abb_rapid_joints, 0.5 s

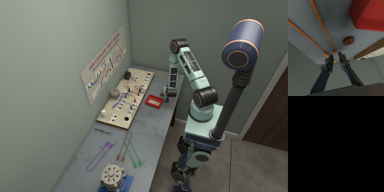R joints 50 61 11 133 -150 68 -3, 323 -384 34, 24 -75 -62, 95 31 -1, 22. Torso joints 429. Base. Camera 90 861 1245, 24 -65 -72, -95 -32 -2
MoveAbsJ [49.7,60.8,10.8,133.0,-150.3,68.2,-2.5], vmax, fine, tool0;
g_MoveTo 22.0;
Set_torso [429.0];
Set_base [0.0,0.0,0.0];

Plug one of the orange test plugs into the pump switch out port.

MoveAbsJ [49.5,62.7,10.5,131.9,-150.8,68.9,-2.1], vmax, fine, tool0;
Set_base [0.0,0.1,0.0];
